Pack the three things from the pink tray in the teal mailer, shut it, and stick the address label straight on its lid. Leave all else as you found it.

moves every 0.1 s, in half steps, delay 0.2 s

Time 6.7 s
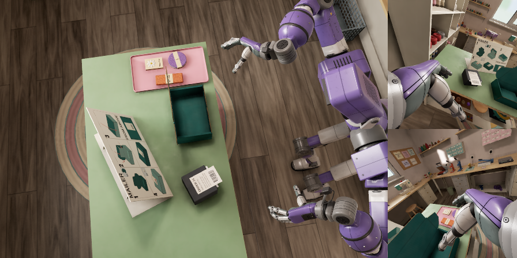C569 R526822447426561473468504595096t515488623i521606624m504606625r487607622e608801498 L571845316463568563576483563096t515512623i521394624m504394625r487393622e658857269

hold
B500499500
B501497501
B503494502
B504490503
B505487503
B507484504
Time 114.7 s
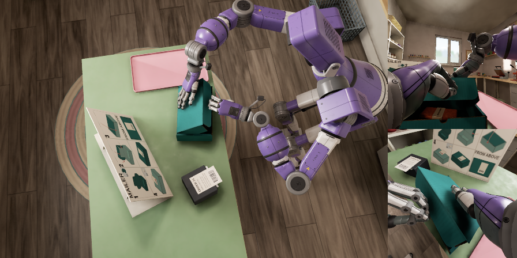C569 R498881436547587485423532445031t556604574i527644596m505655600r483645597e542842514 L511873428439550561573565521000t514457623i521449626m504451625r488447620e595882340

R506518500502498514500m500496504e506498518 L484522500506500504500m500501500
R510526500502498518500m500497504r500499502e508500524 L488522500m500501500
R512532500502500522500i499498502m500496504 L492524500
R510536500502500524500 L494526500
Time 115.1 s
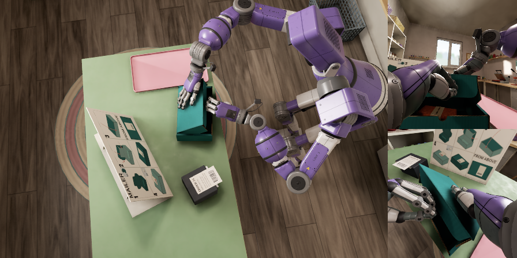C569 R499884436539591485421525444031t556604574i527645595m505655600r483645597e543842517 L508876428437546563571566523000t515458623i521449625m504450625r488446621e597886342

R510538500502498524500t502499501i499497504m499497503r499499501 L498522500e508510504
R508538502502498524500m499496505r499500500 L500520500502500502500e510510502
R508538502504498522500 L502518500
R506536500504500520500t499499502i500496504 L506514500504500504500r499497501
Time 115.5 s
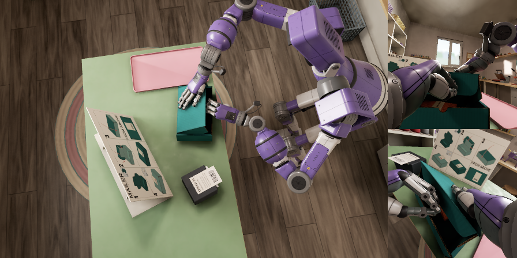C569 R499889436517597483417505445030t556604573i527645595m504654601r482644598e546844525 L508882427437545563571566524000t515459623i521449625m504451625r488448620e599890343

R504536500504500518500t499499503i500497504 L508510498506500506500
R502534502506498516500t499499503i500496504r501500499 L508508498506500508500
R502534502506498514500i499496504m499497503 L510504498506500508500
R502528502504500510500t499499503i499497503 L506500498506500506500
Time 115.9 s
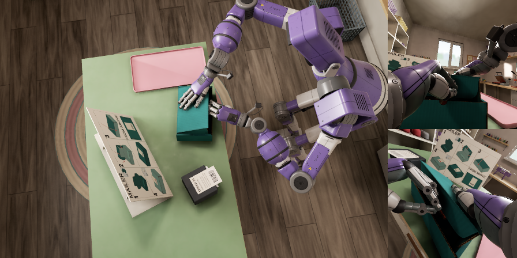C569 R499894436501599483417491445029t556604573i527644596m504653602r482644598e547847528 L511884427435541564569568526000t515459623i521449625m504451625r488449620e604894344

R502522502t500498503i499497504 L502498498
Rt499498503 Lr500496502
Rt498499503
hold
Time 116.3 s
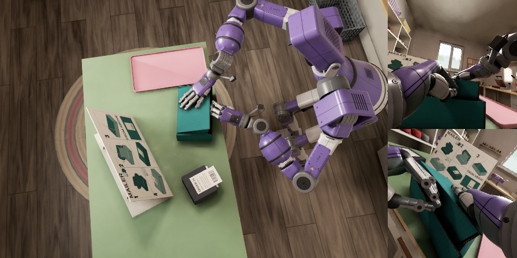C569 R499896436495598482418486445029t555604574i527644596m504653602r483645597e548849529 L512885427434537565567569528000t515459623i521449625m504451625r488450619e607897345

R504516502506500496500t497499504i500497503 L506496498t500499500i500501500m500499500r499495502
R510518502t499498503 L526492494t500506501i500494501m500493501r500495501
R512518502506502500500t500498503m500497503 L540490486t500513501i501488501m500483502r500490501
R508520500504502504500i500496505 L546492478498498500500t500514501i500486501m500489500r500487501
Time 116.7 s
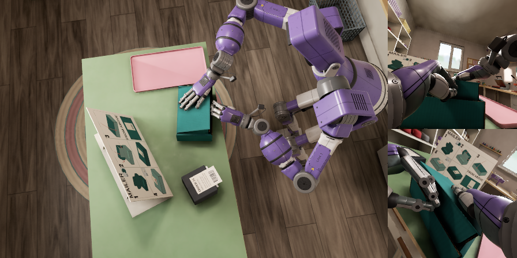C569 R499896436495598483418486445030t554604576i526644596m504654601r483645597e548849529 L515884427434537565567569528000t514460624i521448626m504449625r488447620e609897344

R502522500502500508500e500508500 L540496460492490500500i499489499m500490499r499488501e540476464
R500526500502500512500t502499500i500495505e502512502 L526504436484480502500i499495499e540468462
R498530500500500516500m501496504 L515510420480474502500e540468464
R498530500498500518500t502500499 L511512422478470502500e536474472
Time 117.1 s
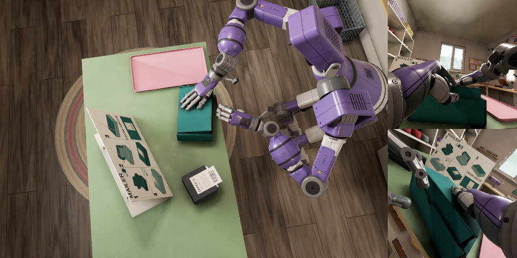C569 R500898436486597482419479446031t555603576i526644597m504654601r483645597e549851530 L523883418429541558564571529024t514473625i521434626m504434625r487433622e617892337

R496530500498500518500t500501499i501496504m501496504 L509510430478470502500e528480480
R496528500498500516500t500501499m500496505 L507510434478470502500e522486486
R496526500498500516500t501500500i500496505m500495505 L506512436478470502500e518490490
R496524500498500514500m500496505 L506512436478468502500e516492494
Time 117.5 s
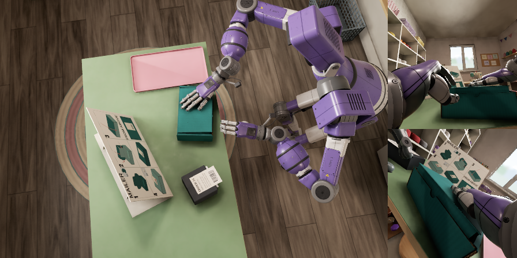C569 R498902436472594479423465447029t555604575i527643596m504653602r483645597e551858531 L525886401419547534557576530025t515474625i521433625m504433625r487433622e624887332

R496522500498500510500t502499500m500497504 L504512440478470502500e512496498
R496520500500500508500i500496504m500497504 L504512440476470502500e510498498
R498506502502500506500t501499500m500497503 L502512438476468502500e508502500
R502482504502498500500m500498503 L498512438478468502500e504506504
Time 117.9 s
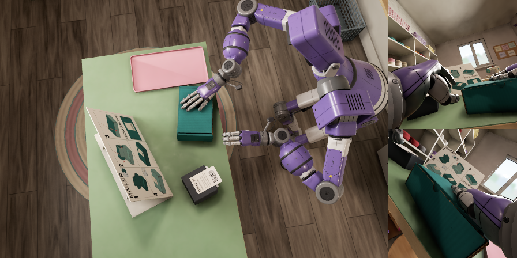C569 R497905435463590476426456448029t556604574i527643597m504653603r483645597e552862532 L526888389414549511550581529025t515474625i521433625m504433625r487433622e626886331

R510470514502490496500i500497502m500498502 L492508438478470502500e500506504
R522476530504478496500t499501500i500501499m500501499 L490506436478470502500e496504502
R530488546504470494500i500504497m500500499 L489504432478470502500
R534494552504466492500i500503497m500504495 L487504426478470502500
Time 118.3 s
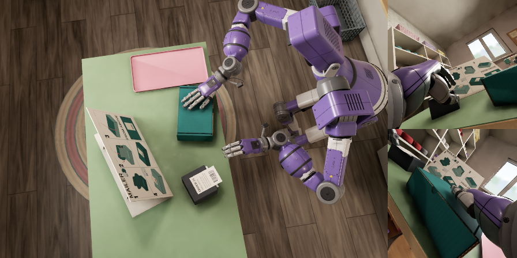C569 R499901438465590475431457442026t557603574i527640600m504649607r483645597e554858537 L525890372414547480542587525025t515474625i521433625m504433625r487433622e627886331

R536494548504466490500i500502498 L487502430482476502500
R534494544504468492500t501500500 L488502440486482502500
R526498538502474494500m500504495 L490500460492488502500
R516510526502482494500 L496500482496494500500
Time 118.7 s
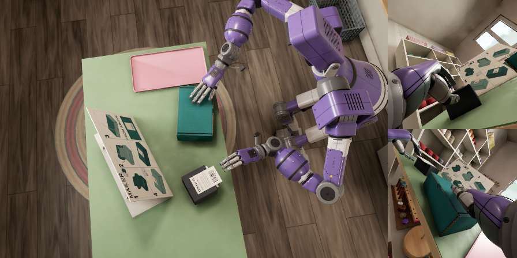C569 R507900448476593470445462425028t556604574i527644597m504650607r483645597e562847547 L522890357419542459536591520025t515474625i521433625m504433625r487433622e627886331

R506520516502488496500
R502524508500492498500t499500500
R500520504500496500500
R500514500
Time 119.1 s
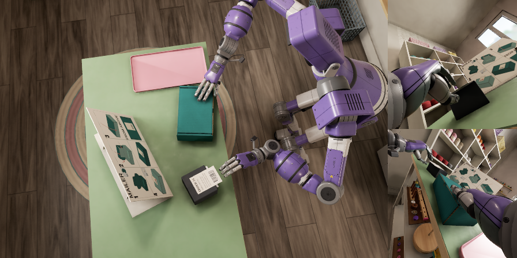C569 R510902452481593469452464420029t557604574i527644597m504651605r483645597e563842549 L522890354420541456536591519025t515474625i521433625m504433625r487433622e627886331

R500500500m500500499
R500480500m500500499e496470494
R502474498502496496500m500501498e490444488
R492478502502492498500m500500498e486422472
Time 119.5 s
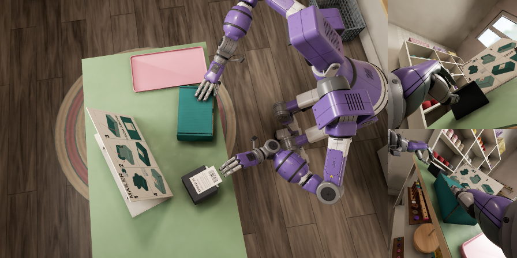C569 R510903453481593468453463420030t556604574i527644597m504653603r483645597e563842549 L522890354420541456536591519025t515474625i521433625m504433625r487433622e627886331

R476486510502496502500m500500499e492460484 Le496498498
R472486514502496502500e504520506
R482488512500492498500m500501499e510548518
R478488516500488498500m500504495
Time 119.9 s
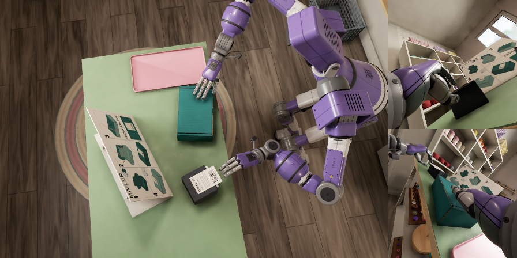C569 R506898454482593469456464418028t556604574i527644597m504649607r483645597e562834546 L522890354420541456536591520025t515474625i521433625m504433625r487433622e627885331

R456490526500482500500
R436494536500474500500
R432496537498472500500
R442494530498476500500
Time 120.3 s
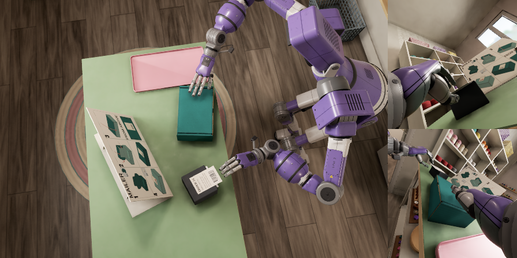C569 R499896458486594467464465414028t556604574i527644597m504650606r483645597e562842548 L522890354420541456536591520025t515474625i521433625m504433625r487433622e627885331

R458496522500482502500 L500500500
R472498514500488502500
R484498508
hold
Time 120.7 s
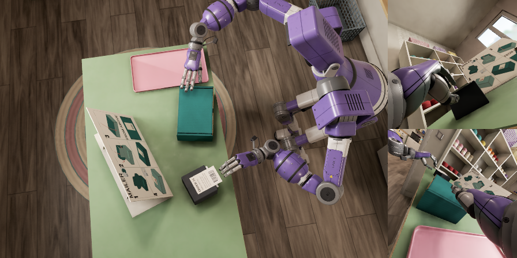C569 R488895464492593464480464409028t556604574i527644597m504650606r483645597e556851541 L522890354420541456536591520025t515474625i521433625m504433625r487433622e626885331

hold
hold
L486500492t500495500i500503500m500502500r500503500
L474500486t500494500i500505500m500504500r500505500
L470500484i500505500m500504500r500505500
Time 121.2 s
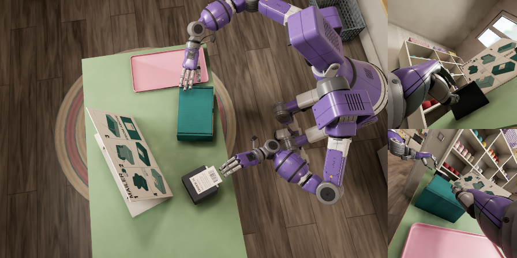C569 R487895465492593465480464409028t556604574i527644597m504650606r483645597e556851541 L522890354420541456536591519025t515473625i521433625m504433625r487433622e626886331

L474500486t501497499i500502499m500500501
L476500486t501492498i500504499m500501500
L480500488t501500500i500501500m500502500
L488500494t500502501i500500501
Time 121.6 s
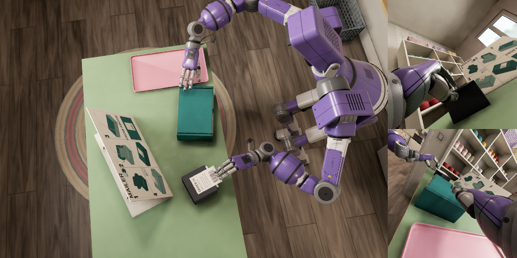C569 R487895465492593465480464409028t556604574i527644597m504650606r483645597e556851541 L516891351420541456536591520015t515467624i521439625m504436625r487438622e623886332

hold
hold
L500500500
Lt500496500i500504500m500503500r500503500
